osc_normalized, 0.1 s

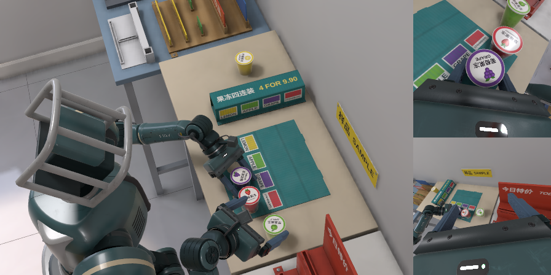R 394 -200 352, 75 43 -50, 46 -89 -7, 110. L 436 99 22, 38 -66 -64, -87 -50 0, 62. Base. Camera 195 -874 1594, 10 60 -80, 95 -29 -10

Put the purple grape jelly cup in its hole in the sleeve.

[0.000, 0.000, 0.000, 0.000, 0.000, 0.000, -1.00, -0.002, 0.001, -0.003, 0.000, 0.000, 0.000, -0.39, 0.000, 0.000, 0.000]
